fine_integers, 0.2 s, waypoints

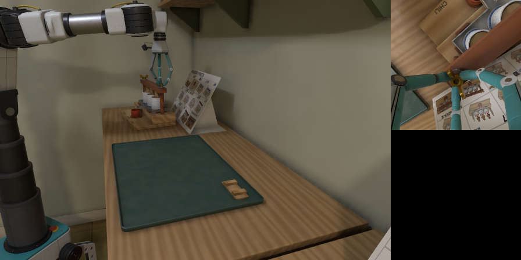R 540 -414 222, -1 0 -100, 94 -33 -1, 14, tips 0 -13 199, 12 6 200, -12 8 199. Base. Camera -574 -1146 426, 85 41 -32, 44 -90 1
53992,-41373,22189,-25620,-18126,112,1442,0,-1270,19886,1199,634,19963,-1226,786,19895,0,0,0

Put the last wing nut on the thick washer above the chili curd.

54094,-41370,22617,-26121,-17401,88,1046,0,-543,19658,-1486,12,18884,1403,45,18850,6,-17,-2
